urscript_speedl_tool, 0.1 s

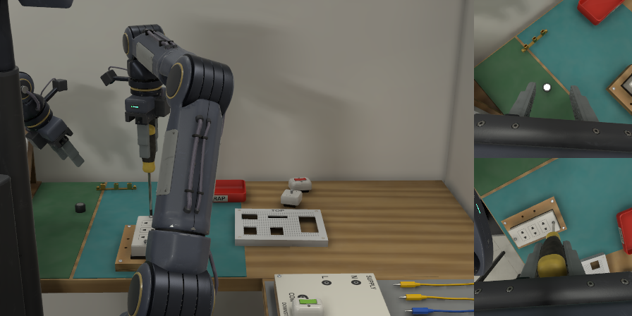R -181 521 1438, 0 100 -1, 30 1 95, 29. L -372 582 1552, 39 84 38, 70 0 -71, 50. Base. Camera 726, 0 35 94, 100 0 0

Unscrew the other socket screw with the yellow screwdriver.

speedl(in_tool([-0.001, 0.000, 0.003, 0.00, -0.02, -1.68]), a=5) # right
rq_move(255) # right
speedl(in_tool([0.000, 0.000, 0.000, 0.00, 0.00, 0.00]), a=5) # left
rq_move(138) # left
set_base([0.000, 0.000, 0.00])
